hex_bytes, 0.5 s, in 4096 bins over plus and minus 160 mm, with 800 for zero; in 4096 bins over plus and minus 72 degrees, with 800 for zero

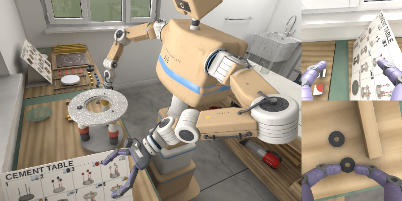R -284 843 1123, -22 97 -4, -17 0 98, 22, tips 0 -27 130, 0 12 131. L -80 531 315, -74 58 -33, -41 0 91, 98, tips 0 58 146, 0 -57 146. Base. Camera 1634, 5 59 81, 100 -8 0

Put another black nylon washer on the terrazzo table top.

8027F77EA8028007F9F308008627F08007EE7DC80080080080080080038A800800800800800800800800800
